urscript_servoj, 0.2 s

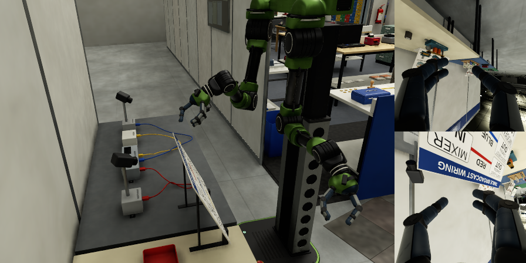R joints -51 21 107 -46 -80 -74, 558 216 416, 60 58 -56, -69 72 0, 46, tips 0 -32 145, 12 31 146, -12 31 146. L joints 84 -14 116 -19 -40 -94, 169 696 229, 51 64 -58, -79 62 0, 44, tips 0 31 145, 12 -30 146, -12 -30 147. Torso joints 816. Base. Camera 742 1347 899, -17 -89 -42, -98 21 -3
servoj([-0.8821, 0.3671, 1.8654, -0.8063, -1.3950, -1.2929]) # right
rq_move(163) # right
set_thumb([0.000, -0.032, 0.145]) # right
set_index([0.012, 0.031, 0.146]) # right
set_middle([-0.012, 0.031, 0.146]) # right
servoj([1.4676, -0.2447, 2.0217, -0.3277, -0.7006, -1.6358]) # left
rq_move(167) # left
set_thumb([0.000, 0.031, 0.145]) # left
set_index([0.012, -0.030, 0.146]) # left
set_middle([-0.012, -0.030, 0.147]) # left
set_torso([0.816])
set_base([0.000, 0.000, 0.0000])

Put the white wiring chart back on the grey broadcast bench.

servoj([-0.8635, 0.5143, 1.7214, -0.7054, -1.3313, -1.4957]) # right
servoj([1.4682, -0.2461, 2.0236, -0.3264, -0.7005, -1.6370]) # left
rq_move(165) # left
set_thumb([0.000, 0.032, 0.145]) # left
set_middle([-0.012, -0.030, 0.146]) # left
set_base([0.000, 0.000, 0.0002])
